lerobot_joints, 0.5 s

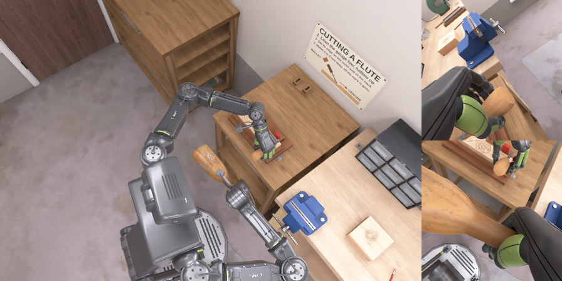R joints 81 21 -76 132 73 -91 94, 280 36 1036, -39 13 -91, 89 33 -33, 0, tips 13 50 118, 20 40 121, 5 35 117, -11 44 118, -27 46 108. L joints 83 50 -87 90 116 -62 -45, 486 162 982, -10 -4 -99, -19 98 -2, 32, tips 16 -22 124, 20 -70 126, 4 -68 125, -13 -64 122, -27 -63 109. Torso joints 458. Base. Camera 107 -254 2278, 14 39 -91, 93 -37 -2
{"right_j1.pos": 81.2, "right_j2.pos": 20.9, "right_j3.pos": -75.5, "right_j4.pos": 131.6, "right_j5.pos": 72.8, "right_j6.pos": -91.0, "right_j7.pos": 94.2, "right_grip.pos": 0, "right_thumb_x.pos": 12.9, "right_thumb_y.pos": 50.2, "right_thumb_z.pos": 118.4, "right_index_x.pos": 20.2, "right_index_y.pos": 40.2, "right_index_z.pos": 121.1, "right_middle_x.pos": 5.2, "right_middle_y.pos": 35.0, "right_middle_z.pos": 117.2, "right_ring_x.pos": -10.8, "right_ring_y.pos": 43.9, "right_ring_z.pos": 118.2, "right_little_x.pos": -27.0, "right_little_y.pos": 46.4, "right_little_z.pos": 108.4, "left_j1.pos": 82.5, "left_j2.pos": 49.5, "left_j3.pos": -86.8, "left_j4.pos": 89.6, "left_j5.pos": 115.8, "left_j6.pos": -62.3, "left_j7.pos": -45.4, "left_grip.pos": 33, "left_thumb_x.pos": 15.7, "left_thumb_y.pos": -21.6, "left_thumb_z.pos": 124.4, "left_index_x.pos": 20.3, "left_index_y.pos": -69.6, "left_index_z.pos": 125.6, "left_middle_x.pos": 4.2, "left_middle_y.pos": -67.8, "left_middle_z.pos": 125.0, "left_ring_x.pos": -12.7, "left_ring_y.pos": -63.5, "left_ring_z.pos": 121.5, "left_little_x.pos": -27.0, "left_little_y.pos": -63.3, "left_little_z.pos": 109.1, "t1.pos": 458.3, "forward.pos": 0.0, "left.pos": 0.0, "turn_left.pos": 0.0}

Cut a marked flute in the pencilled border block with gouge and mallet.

{"right_j1.pos": 80.7, "right_j2.pos": 21.8, "right_j3.pos": -74.9, "right_j4.pos": 132.0, "right_j5.pos": 72.7, "right_j6.pos": -90.0, "right_j7.pos": 93.9, "right_grip.pos": 0, "right_thumb_x.pos": 20.9, "right_thumb_y.pos": 80.1, "right_thumb_z.pos": 99.5, "right_index_x.pos": 17.2, "right_index_y.pos": 16.6, "right_index_z.pos": 104.5, "right_middle_x.pos": 4.7, "right_middle_y.pos": 34.7, "right_middle_z.pos": 117.8, "right_ring_x.pos": -11.3, "right_ring_y.pos": 43.5, "right_ring_z.pos": 118.5, "right_little_x.pos": -26.5, "right_little_y.pos": 46.3, "right_little_z.pos": 108.3, "left_j1.pos": 80.1, "left_j2.pos": 60.2, "left_j3.pos": -83.3, "left_j4.pos": 89.5, "left_j5.pos": 124.6, "left_j6.pos": -75.0, "left_j7.pos": -52.0, "left_grip.pos": 18, "left_thumb_x.pos": 17.0, "left_thumb_y.pos": -59.6, "left_thumb_z.pos": 110.4, "left_index_x.pos": 20.0, "left_index_y.pos": -46.3, "left_index_z.pos": 117.7, "left_middle_x.pos": 4.8, "left_middle_y.pos": -56.8, "left_middle_z.pos": 121.0, "left_ring_x.pos": -12.5, "left_ring_y.pos": -58.5, "left_ring_z.pos": 119.9, "left_little_x.pos": -27.1, "left_little_y.pos": -64.1, "left_little_z.pos": 109.1, "t1.pos": 458.5, "forward.pos": 0.1, "left.pos": 0.1, "turn_left.pos": 0.0}
